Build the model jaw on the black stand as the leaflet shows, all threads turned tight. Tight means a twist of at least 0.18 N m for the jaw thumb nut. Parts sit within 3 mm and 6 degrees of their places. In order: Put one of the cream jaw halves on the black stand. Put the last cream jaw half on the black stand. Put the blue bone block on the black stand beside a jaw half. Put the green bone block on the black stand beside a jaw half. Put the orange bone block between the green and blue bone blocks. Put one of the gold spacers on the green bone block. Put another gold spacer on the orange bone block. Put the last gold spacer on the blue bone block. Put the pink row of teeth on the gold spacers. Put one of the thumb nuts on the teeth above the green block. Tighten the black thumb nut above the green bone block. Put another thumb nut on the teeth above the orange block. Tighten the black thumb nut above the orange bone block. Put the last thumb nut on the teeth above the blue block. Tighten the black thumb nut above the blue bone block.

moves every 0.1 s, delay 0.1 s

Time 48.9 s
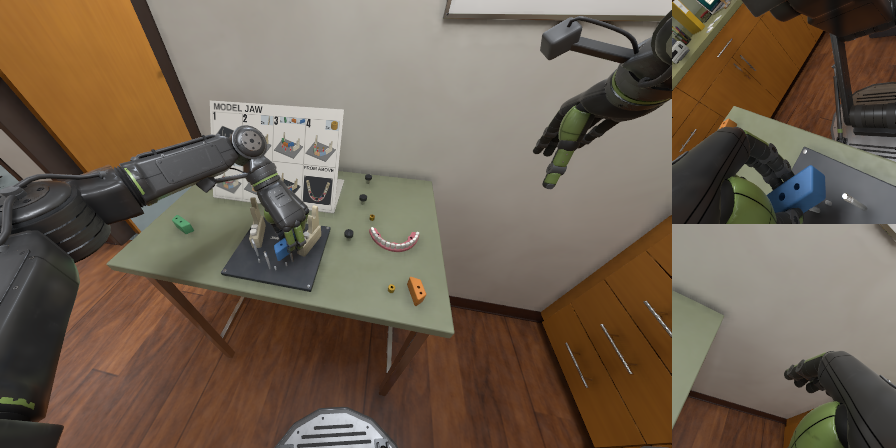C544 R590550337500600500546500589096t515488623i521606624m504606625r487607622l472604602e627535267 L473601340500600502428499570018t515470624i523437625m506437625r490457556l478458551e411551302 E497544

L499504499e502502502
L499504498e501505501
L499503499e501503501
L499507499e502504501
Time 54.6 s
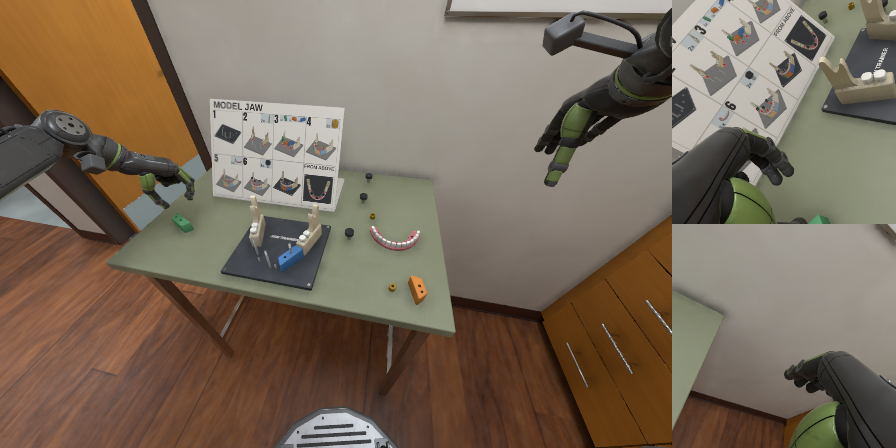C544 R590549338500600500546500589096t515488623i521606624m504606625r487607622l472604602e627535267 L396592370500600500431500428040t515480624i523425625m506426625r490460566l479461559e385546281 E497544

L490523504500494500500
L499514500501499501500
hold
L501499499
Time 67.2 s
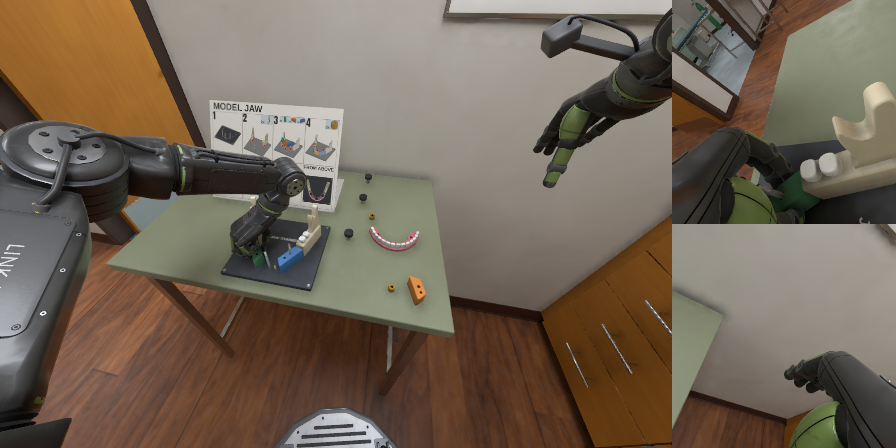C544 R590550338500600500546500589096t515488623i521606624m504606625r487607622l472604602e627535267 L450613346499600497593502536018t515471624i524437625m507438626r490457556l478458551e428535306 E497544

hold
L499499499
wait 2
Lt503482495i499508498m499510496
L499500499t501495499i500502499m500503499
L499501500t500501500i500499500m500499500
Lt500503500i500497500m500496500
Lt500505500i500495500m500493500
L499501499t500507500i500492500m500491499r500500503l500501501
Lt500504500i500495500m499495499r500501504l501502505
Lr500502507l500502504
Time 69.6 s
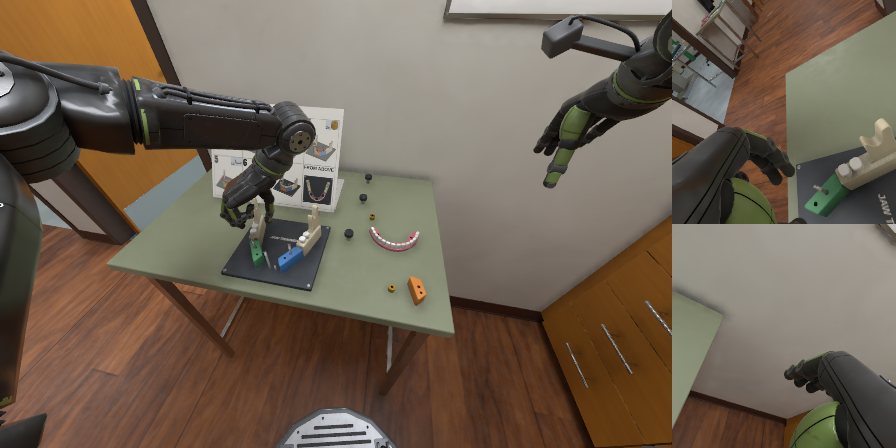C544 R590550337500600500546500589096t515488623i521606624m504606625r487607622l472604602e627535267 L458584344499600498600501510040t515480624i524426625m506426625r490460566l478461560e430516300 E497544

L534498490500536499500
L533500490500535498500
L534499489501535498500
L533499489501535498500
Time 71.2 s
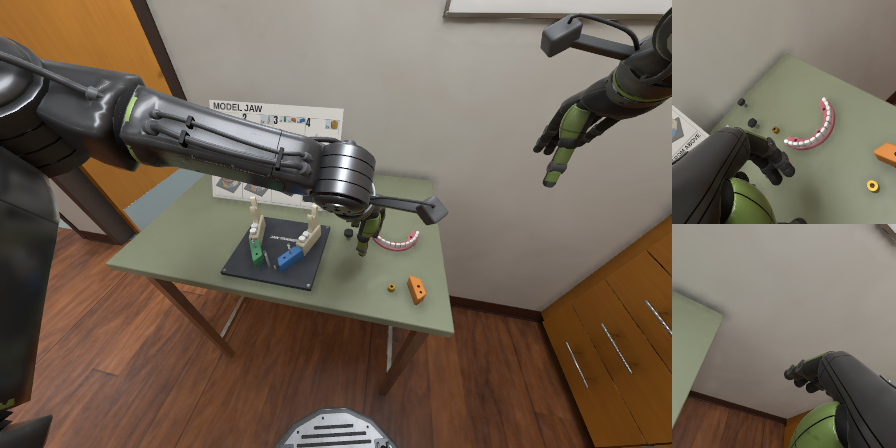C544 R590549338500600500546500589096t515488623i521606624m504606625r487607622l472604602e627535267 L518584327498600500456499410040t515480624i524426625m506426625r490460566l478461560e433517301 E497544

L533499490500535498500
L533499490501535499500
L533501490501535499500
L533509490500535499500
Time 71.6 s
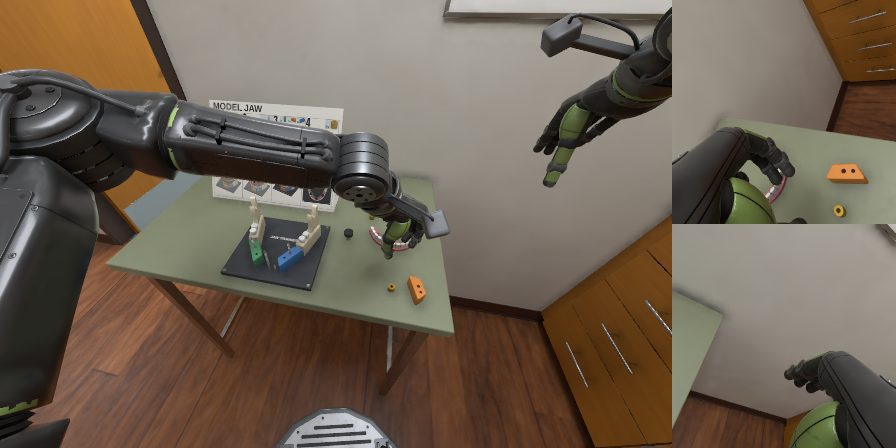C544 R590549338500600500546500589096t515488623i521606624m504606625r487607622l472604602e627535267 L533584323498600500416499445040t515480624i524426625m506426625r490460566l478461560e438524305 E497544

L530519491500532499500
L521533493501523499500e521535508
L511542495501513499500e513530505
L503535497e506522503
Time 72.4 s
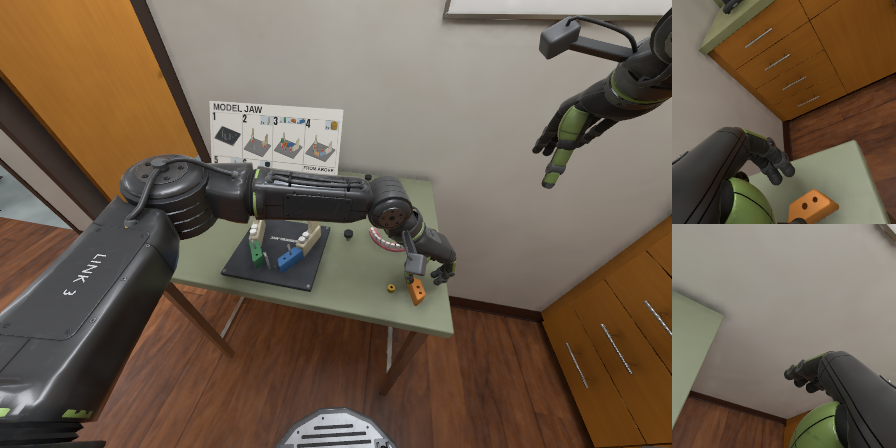C544 R590549338500600500546500589096t515488623i521606624m504606625r487607622l472604602e627535267 L547604320499600501400499491040t515480624i524426625m506426625r490460566l478461560e449545310 E497544

hold
hold
L498506501501499500500t500499500m500501500
L498513502t500492499i499504499m500503499
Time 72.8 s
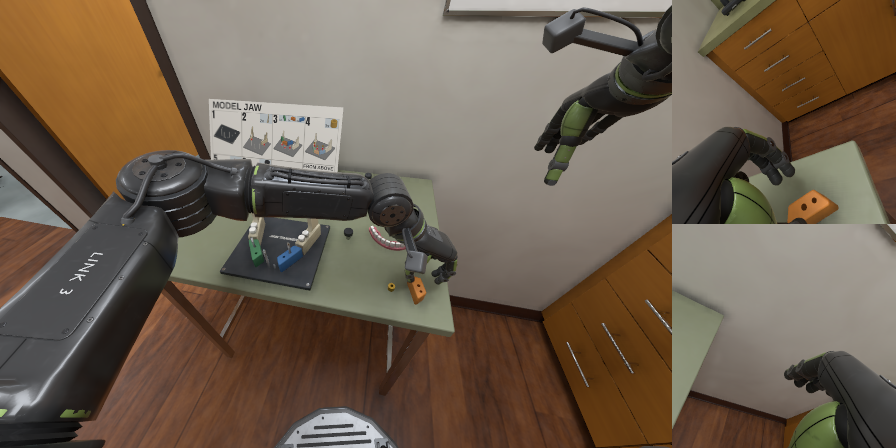C544 R590548338500600500546500589096t515488623i521606624m504606625r487607622l472604602e626534267 L547604320499600500400499492040t515480624i524426625m506426625r490460566l478461560e449545310 E497544

L498519501t500497500i500503500m500504500
L499521500t501492499i499504500m500503500r500500499l500500499
L499519500501499500500t500501501i500501501m500501501r500500501l501500500
L499514499t501492498i499503499m500503499r500500499l501500499
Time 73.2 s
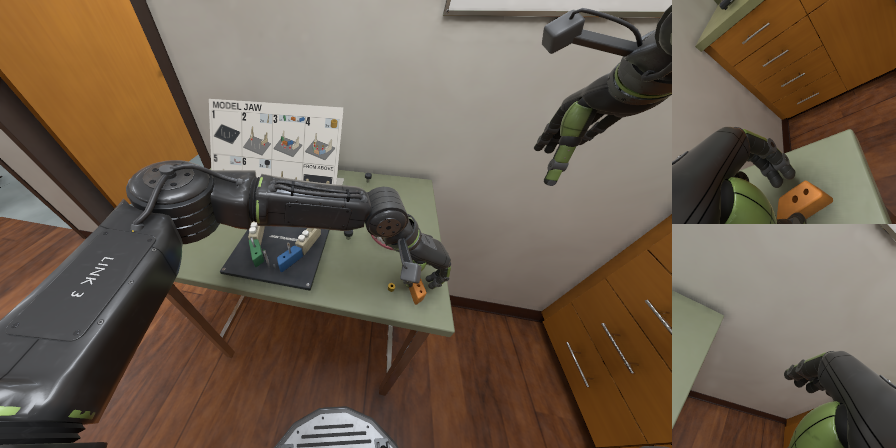C544 R590549338500600500546500589096t515488623i521606624m504606625r487607622l472604602e626535267 L547611321499600501400499491032t515476624i524429625m506429625r490460566l478461559e449549311 E497544

L499507499t500503500i500499500m500500501r500500501l500500501e501509501
Lt500503500
Lm500499501
Lt500498501i500504500m500506500
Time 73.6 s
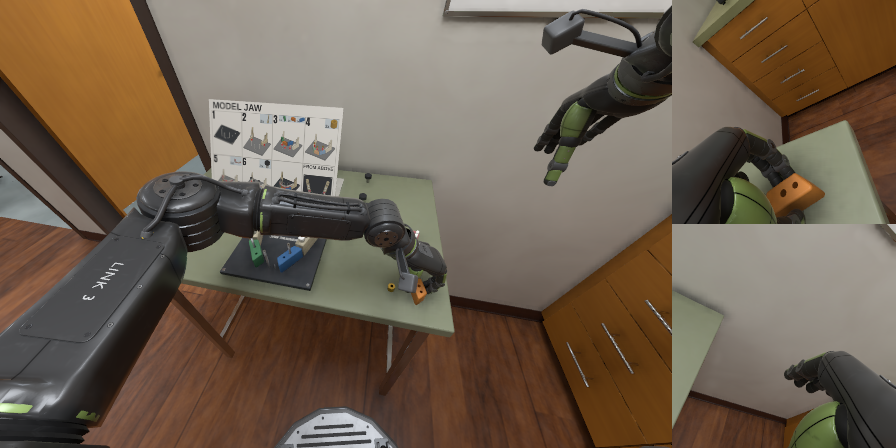C544 R590549338500600500546500589096t515488623i521606624m504606625r487607622l472604602e626535267 L546616321499600502400499491028t516473623i523430625m506430625r490460566l479461559e449553311 E497544

hold
Lt500495500i500505500m500506499
Lt500495500i500504500m500506500
Lt500495500i500504500m500506500
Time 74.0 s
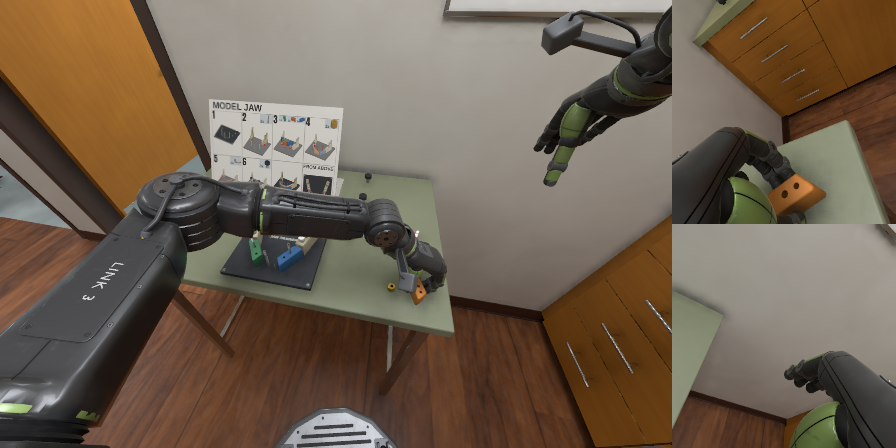C544 R590549338500600500546500589096t515488623i521606624m504606625r487607622l472604602e626535267 L546616321499600502400499491025t515473625i523433625m506434626r490460566l478461560e449553311 E497544

Lt499500500i500505500m500500499
Lt500495499i500502500m500503499
Lt501485495i499505498m500507496r500500498l501500498
Lt503475492i499509497m499512496r500500497
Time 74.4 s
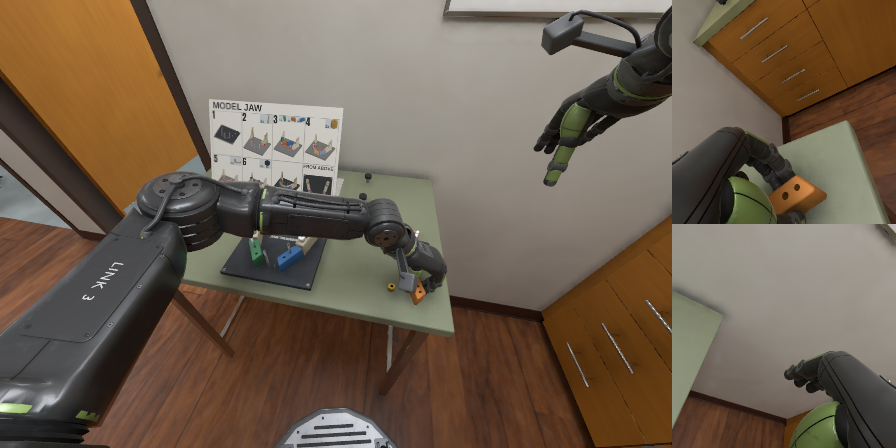C544 R590549338500600500546500589096t515488623i521606624m504606625r487607622l472604602e626535267 L546616321499600502400499491021t515473625i524437626m506436625r490460566l478461560e449553311 E497544

Lt503473490i499511496m499513494l501499497
Li499512496m499514494r500500497l501500497
Lt502475491i498512496r500500497
Ll500500498
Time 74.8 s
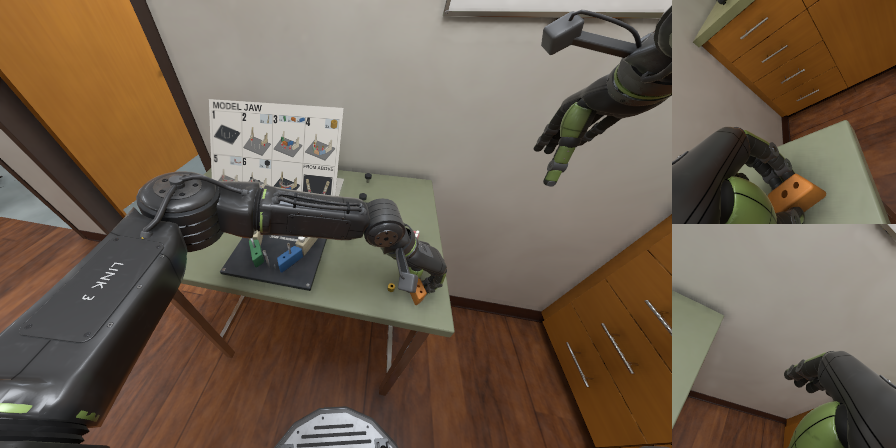C544 R590549338500600500546500589096t515488623i521606624m504606625r487607622l472604602e626535267 L546616321499600502400499491018t516470624i524436625m506437625r490460563l479461556e449553311 E497544

Lr500500497l500500498
hold
L499497499r500499497l500499498
L499490499
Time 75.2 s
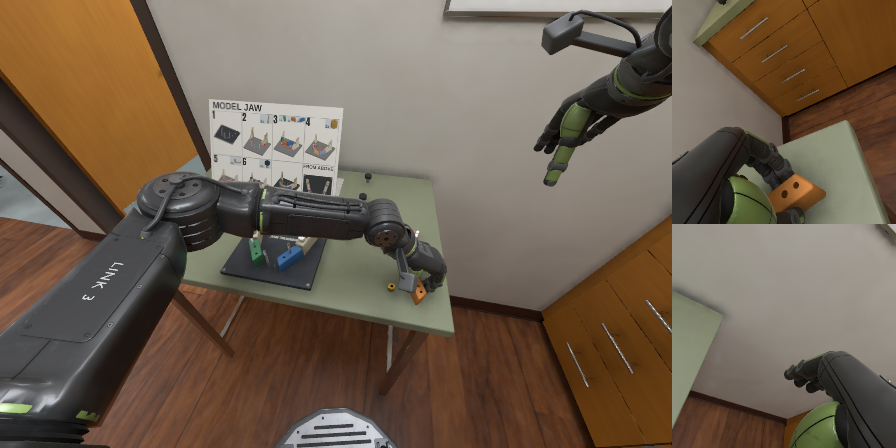C544 R590549338500600500546500589096t515488623i521606624m504606625r487607622l472604602e626535267 L546616321499600502400499491018t516470624i523436625m506437625r490460560l479461554e449553311 E497544

L497481499r500499498l500499498
L484475501500494500500
L468473504500488500500r500499498l500499498
L452476507500482499500
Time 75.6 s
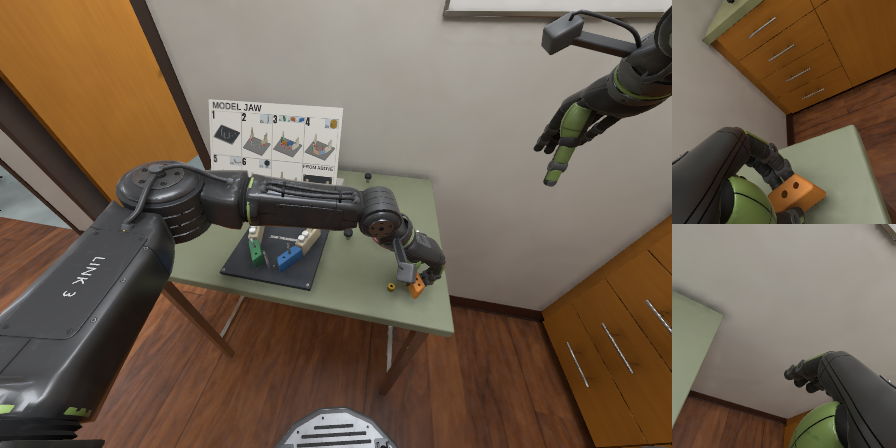C544 R590549338500600500546500589096t515488623i521606624m504606625r487607622l472604602e626535267 L542608321499600502401499485018t516470624i523436625m506437625r490459558l478459552e446548311 E497544

L440481509500477499500e448476490
L436484510500475500500r499499499e446478485
L436484511500475500500e449483481
L437485511500475500500e451489478
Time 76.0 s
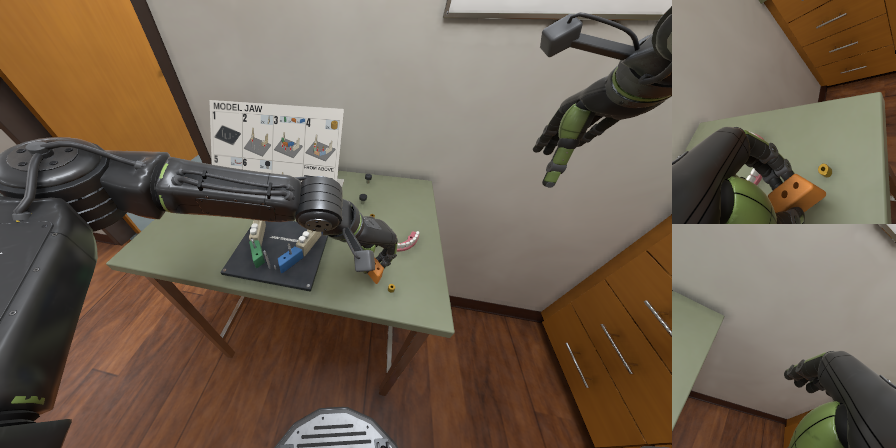C544 R590549338500600500546500589096t515488623i521606624m504606625r487607622l472604602e627535267 L517600326500600503412501452018t516470624i523436625m506437625r490458556l478458551e424539306 E497544

L437484511499475500500e454491475
L436485511499475501500e456492472
L436485511500474501500e458492469
L437484511500475500500e462494467
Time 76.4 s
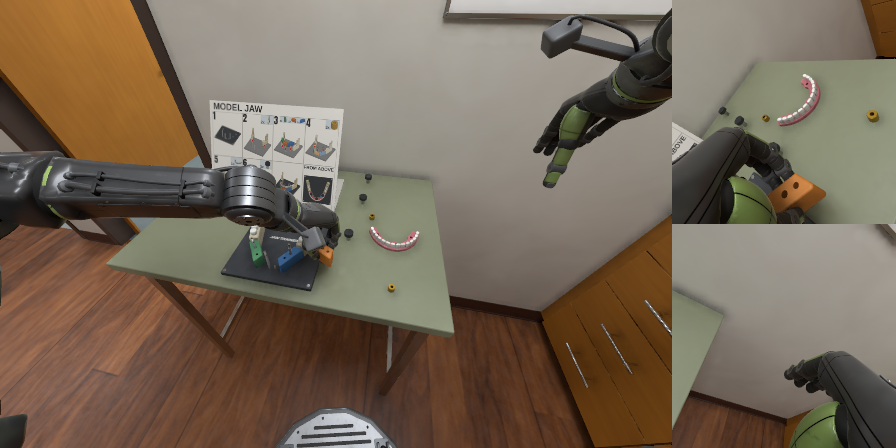C544 R590550338500600500546500589096t515488623i521606624m504606625r487607622l472604602e627535267 L490594331500600502436502423018t516470624i523436625m506437625r490458556l478458551e402535295 E497544

L437485510500475500500
L443490509499478501500
L453495508499482501500
L471505505500489501500
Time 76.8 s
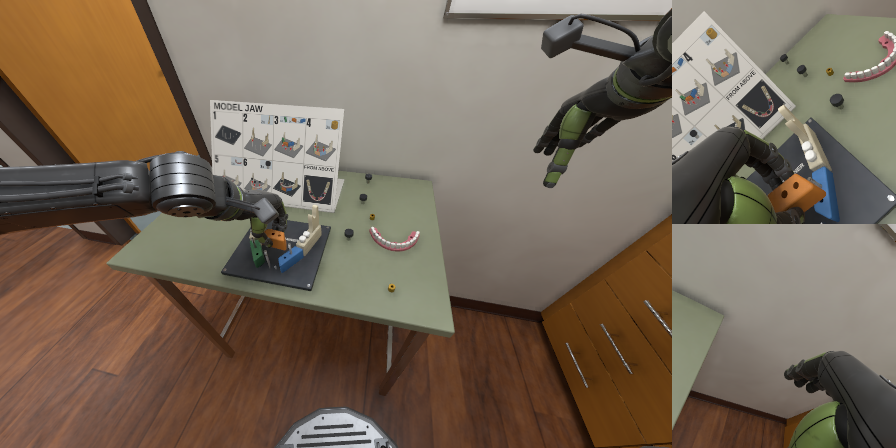C544 R590549338500600500546500589096t515488623i521606624m504606625r487607622l472604602e627535267 L468589335501600503463503407018t516470624i523436625m506437625r490458556l478458551e387534281 E497544

L488512502500495501500
L498510500
hold
hold
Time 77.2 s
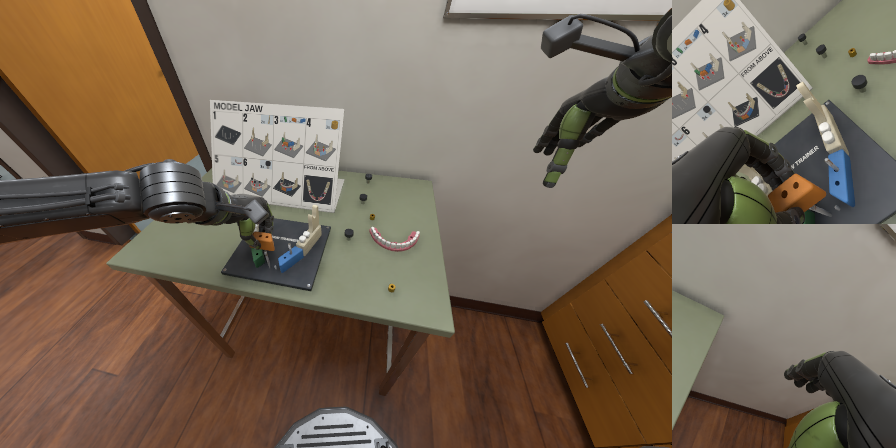C544 R590549338500600500546500589096t515488623i521606624m504606625r487607622l472604602e627535267 L460592336500600502473502404018t516470624i523436625m506437625r490458556l478458551e384537278 E497544

hold
hold
L499499499
L499499499501500500500
L498500498502499501500
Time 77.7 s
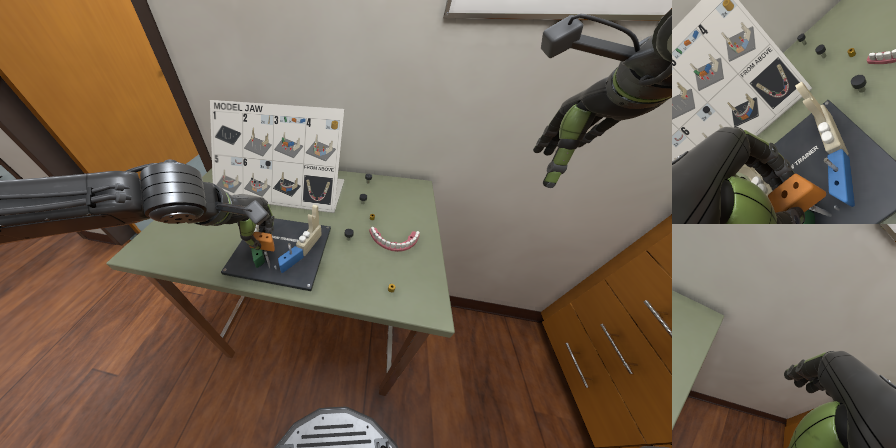C544 R590549338500600500546500589096t515488623i521606624m504606625r487607622l472604602e627535267 L460592336500600502473502404018t516470624i523436625m506437625r490458556l478458551e384537278 E497544

L498501498502498501500
L499503499
L499505499
L499505499
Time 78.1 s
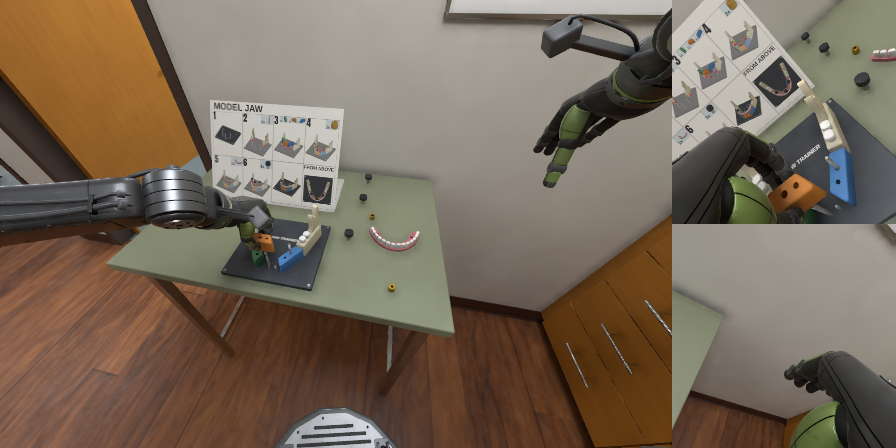C544 R590549338500600500546500589096t515488623i521606624m504606625r487607622l472604602e627535267 L460593336499600504475504403018t516470624i523436625m506437625r490458556l478458551e384537278 E497544

L499504499
L500504499
L500505499e501498501
L500505499e501499501
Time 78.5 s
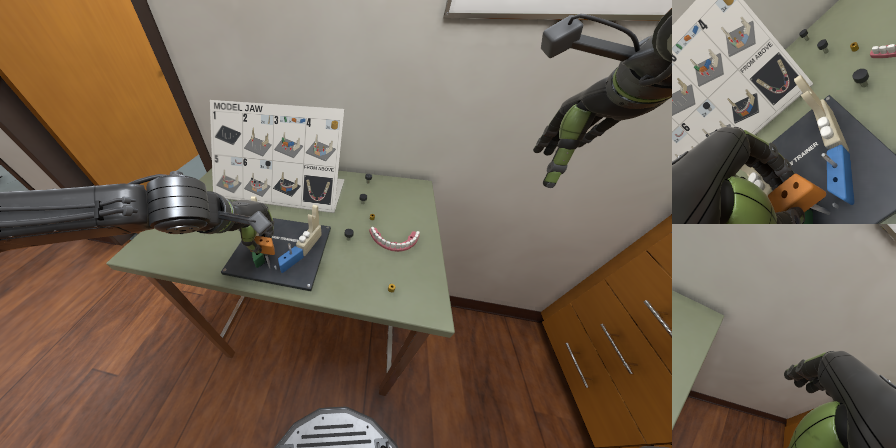C544 R590549338500600500546500589096t515488623i521606624m504606625r487607622l472604602e627535267 L460596336499600504475504403018t516470624i523436625m506437625r490458556l478458551e384538279 E497544

L500503499
L500504499
L499504499
L499505499
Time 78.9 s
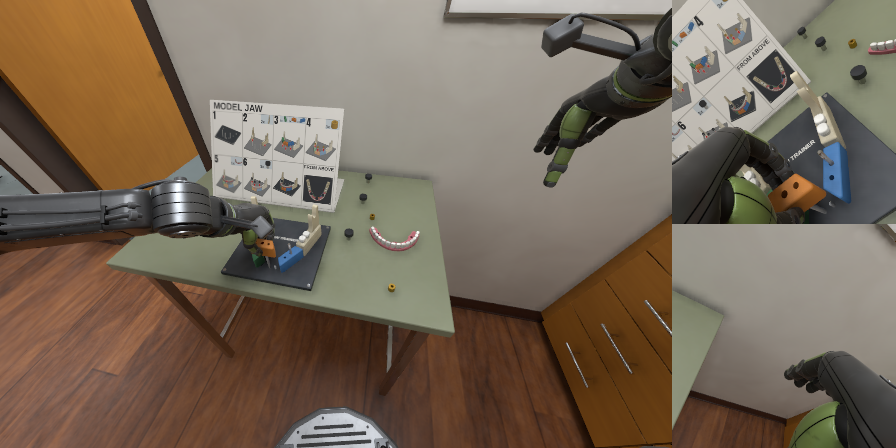C544 R590549338500600500546500589096t515488623i521606624m504606625r487607622l472604602e627535267 L460598336499600504475504403018t516470624i523436625m506438625r490458556l478458551e385538279 E497544

L499504499
L500504499
L500504499
L499505499t501475491m500513495r500499500
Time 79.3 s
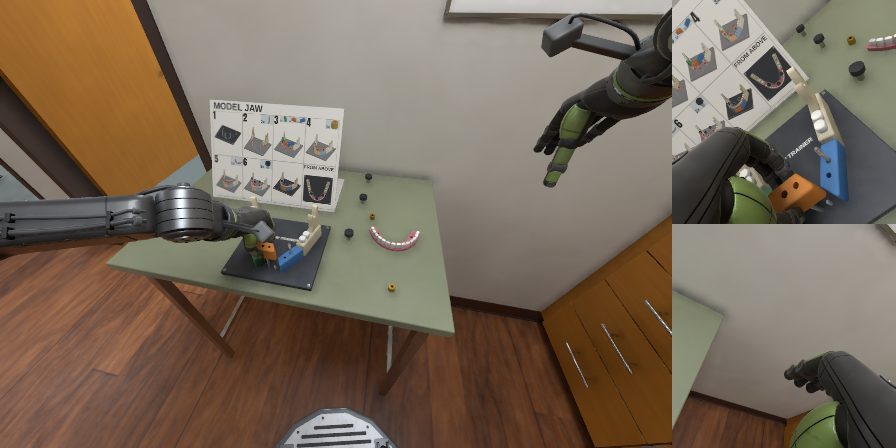C544 R590549338500600500546500589096t515488623i521606624m504606625r487607622l472604602e627535267 L460600336499600504475504403018t516470624i523436625m506438625r490458556l478458551e385540279 E497544

L499505499
L499504499
L500504499
L500504499
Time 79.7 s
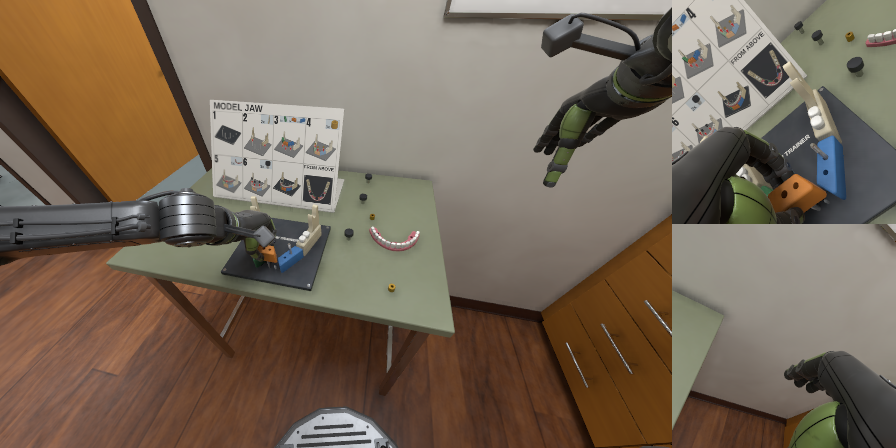C544 R590549338500600500546500589096t515488623i521606624m504606625r487607622l472604602e627535267 L460603336499600504475504403018t515470624i523437625m507437626r490457556l478458551e385541280 E497544

L499505499
L499505499
L499504499
L500504499
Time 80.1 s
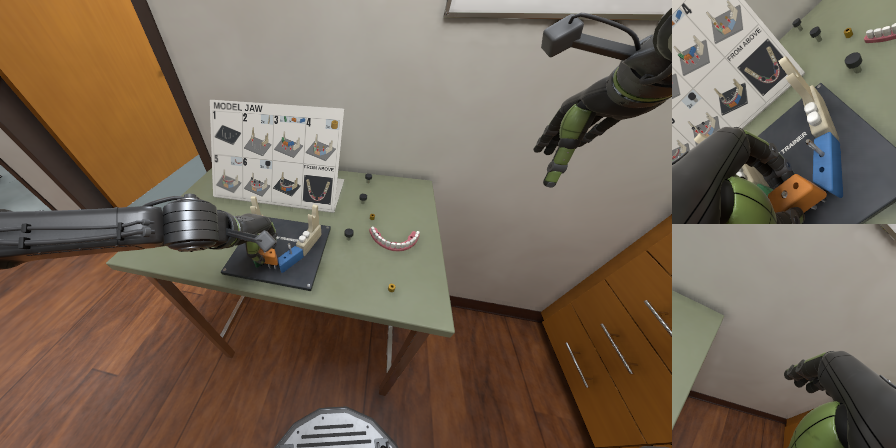C544 R590549338500600500546500589096t515488623i521606624m504606625r487607622l472604602e627535267 L460605336499600504475504403018t515470624i523437625m507437626r490457556l478458551e385542280 E497544

L500504499
L499505499
L499504499
L499504499
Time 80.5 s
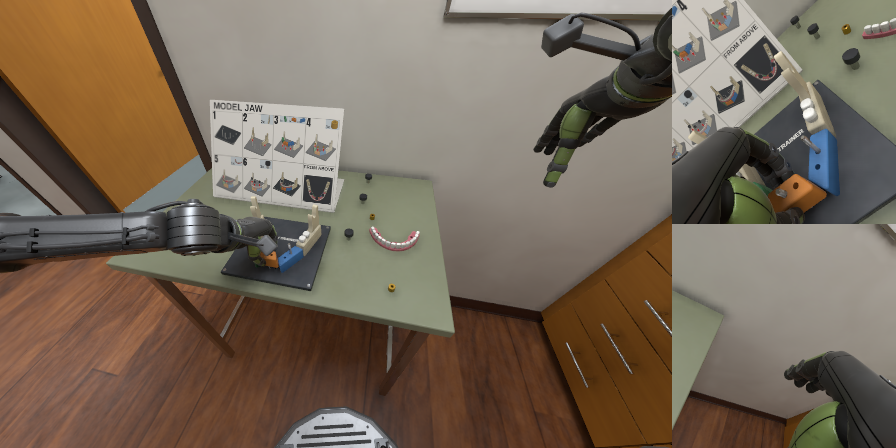C544 R590549338500600500546500589096t515488623i521606624m504606625r487607622l472604602e627535267 L460607336498600504475504403018t515470624i523437625m507437626r490457556l478458551e385544281 E497544

L500504499
L500505499
L499505499
L499504499
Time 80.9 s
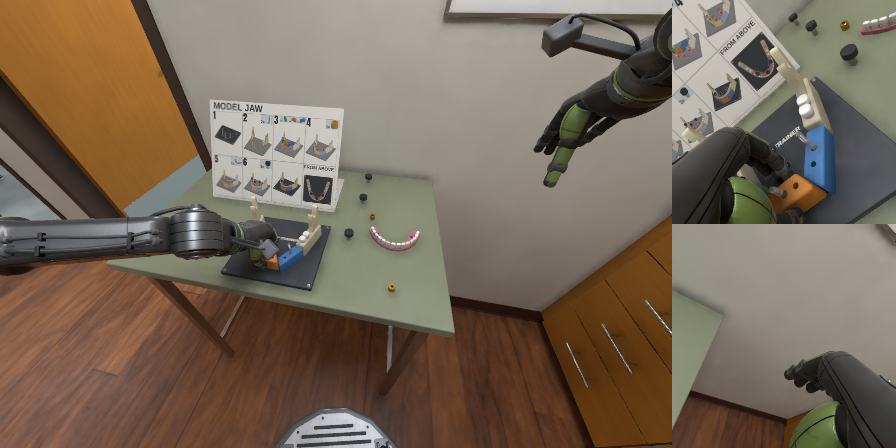C544 R590549338500600500546500589096t515488623i521606624m504606625r487607622l472604602e627535267 L460609336499600504475504403018t515470624i523437625m507437626r490457556l478458551e385545281 E497544

L499504500
L500504499
L500504499t503475491
L499504499
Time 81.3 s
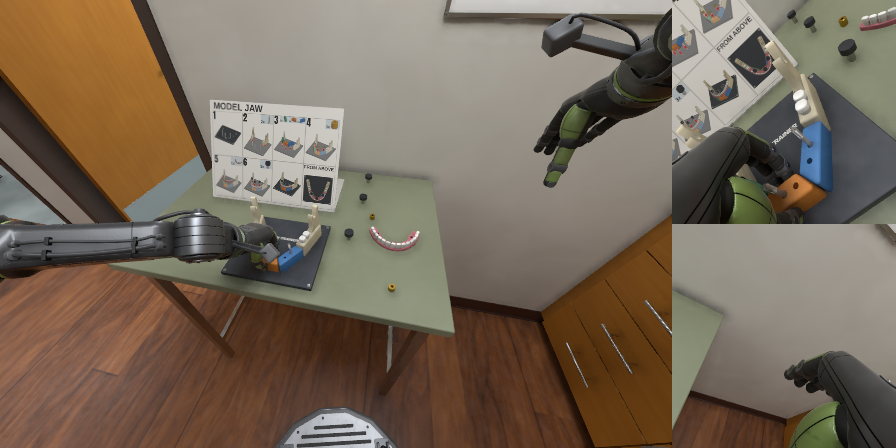C544 R590549338500600500546500589096t515488623i521606624m504606625r487607622l472604602e627535267 L460612336498600504475504403018t515470624i523437625m507437626r490457556l478458551e385546281 E497544

L499503499
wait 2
Lt501487496i499506498m499507497
Lt500501500i500501500m500501500
Lt500502500i500498500m500498500
Lt500504500i500496500m500496500
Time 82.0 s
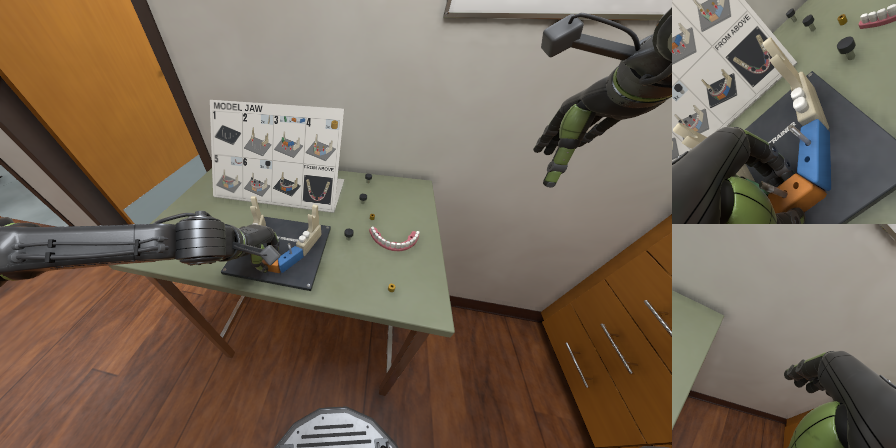C544 R590549338500600500546500589096t515488623i521606624m504606625r487607622l472604602e627535267 L460613337498600505475504403020t516472624i523436625m507437626r490457556l478458551e385547282 E497544

Lt500506500i500492500m500491500r500501502l500501501
Lt500506500m500492499r500500504l501503503
Lt500503500i500497500m500496499r500501504l501502505
Lr500503504
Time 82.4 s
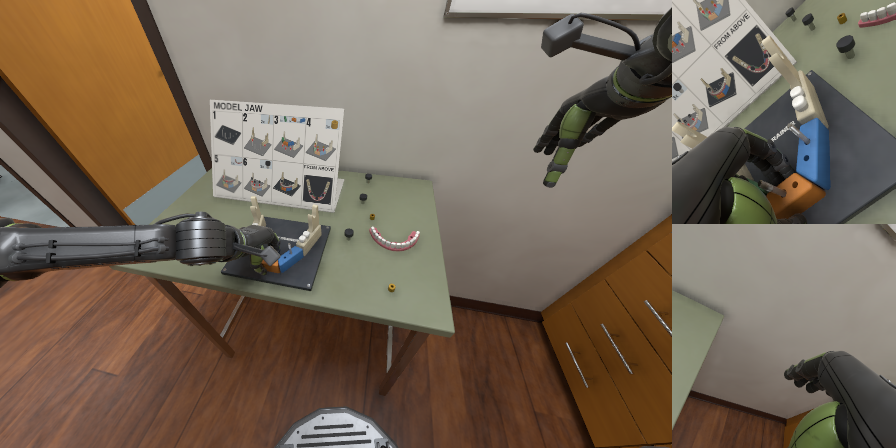C544 R590549338500600500546500589096t515488623i521606624m504606625r487607622l472604602e627535267 L460613336498600504475504403034t515478624i523429625m507428625r490458559l478460553e385547281 E497544

Lr500503504l500500502
Lr500501504l500500502
L500494500r500499504e500493500
L500485500r500500502
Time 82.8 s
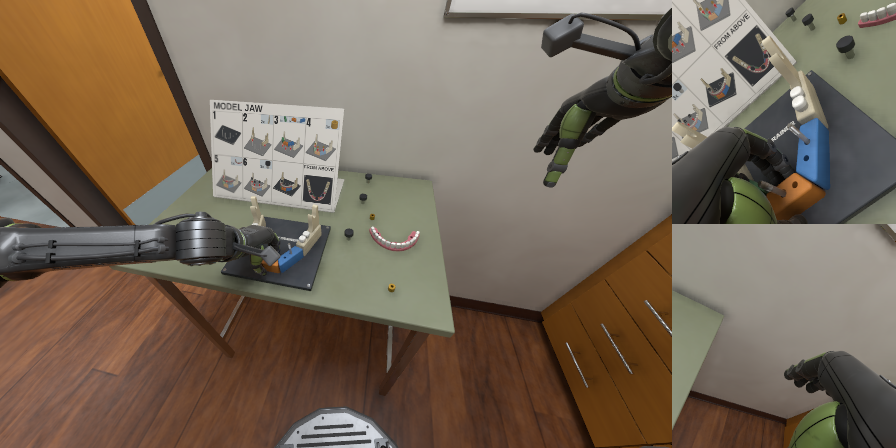C544 R590549338500600500546500589096t515488623i521606624m504606625r487607622l472604602e627535267 L460613336498600504475504403034t515478624i523429625m507429625r490460563l478461557e385547281 E497544

L502473499t500497500i500501500r500500502l501500503
L504461498500501500500t500489498i500505499m499505499r500500499l501500501
L517458495500504500500t500496500i500502500m499502500r500500501l501500502
L538467491499508500500t501488497i500506499m499506499r500500498l500500499e522478519
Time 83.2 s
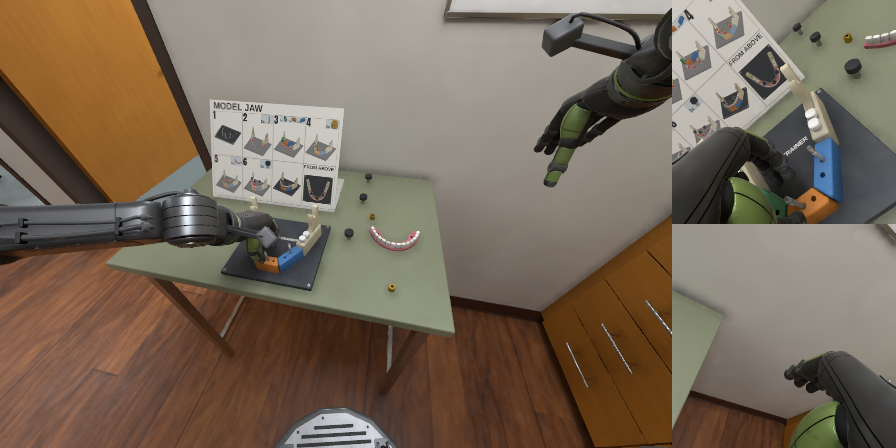C544 R590549338500600500546500589096t515488623i521606624m504606625r487607622l472604602e627535267 L461600336499600505474504404026t515472624i523432625m506431624r490460565l479461559e385541280 E497544

L554480489499510501500t500505501i500498501m500499501r500500501l500500501e535479531
L562490488499511501500e543485535
L564497487499512500500e547492534
L563499487499512499500e549495530
